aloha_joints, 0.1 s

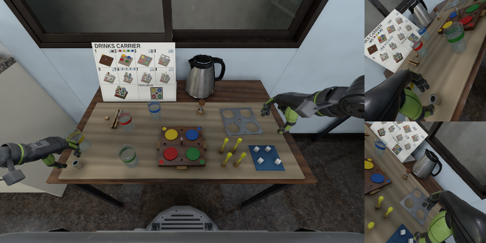R joints 76 87 -69 133 74 -64 35, 390 -297 218, 1 0 -100, 97 25 1, 60, tips 15 9 124, 24 84 125, 6 84 125, -10 41 66, -22 39 59. L joints 84 107 -107 119 97 -34 -27, 318 415 80, 0 0 -100, -87 50 0, 35, tips 16 -22 125, 24 -72 125, 7 -72 125, -10 -40 66, -21 -39 60. Torso joints 384. Base. Head 0 52. Camera 95 0 586, 62 0 -78, 0 -100 0
[1.459, 1.864, -1.871, 2.084, 1.687, -0.591, -0.471, 0.37, 0.016, -0.022, 0.125, 0.024, -0.072, 0.125, 0.007, -0.072, 0.125, -0.010, -0.040, 0.066, -0.021, -0.039, 0.060, 1.326, 1.521, -1.198, 2.327, 1.287, -1.122, 0.616, 0.62, 0.015, 0.009, 0.124, 0.024, 0.084, 0.125, 0.006, 0.084, 0.125, -0.010, 0.041, 0.066, -0.022, 0.039, 0.059, 0.384, 0.000, 0.000, 0.000, -0.001, 0.900]

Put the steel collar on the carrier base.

[1.457, 1.862, -1.870, 2.087, 1.681, -0.589, -0.463, 0.36, 0.015, -0.021, 0.124, 0.024, -0.072, 0.125, 0.006, -0.072, 0.125, -0.010, -0.040, 0.065, -0.021, -0.039, 0.060, 1.326, 1.520, -1.198, 2.327, 1.287, -1.122, 0.616, 0.62, 0.015, 0.009, 0.124, 0.024, 0.084, 0.125, 0.006, 0.084, 0.125, -0.010, 0.041, 0.066, -0.022, 0.039, 0.059, 0.384, 0.000, 0.000, 0.000, -0.002, 0.900]
